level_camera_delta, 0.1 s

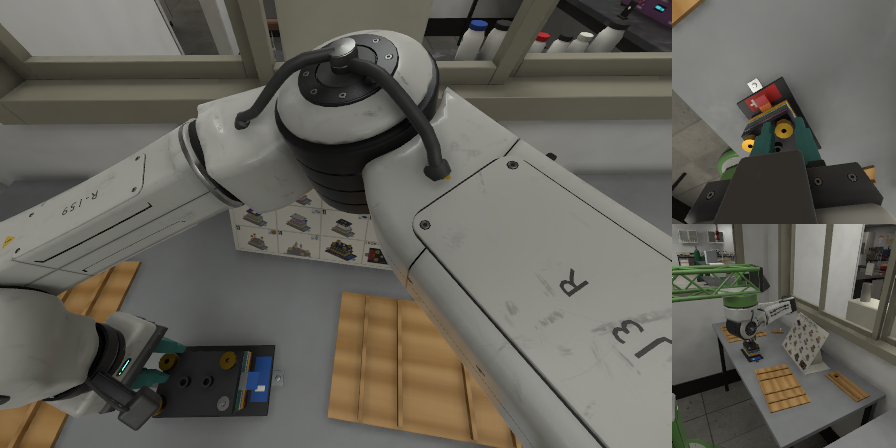R -269 420 5, 0 100 0, 31 0 95, 31. Base. Camera 522, 0 85 52, 100 0 0

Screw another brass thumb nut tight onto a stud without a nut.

R500500500500500500469
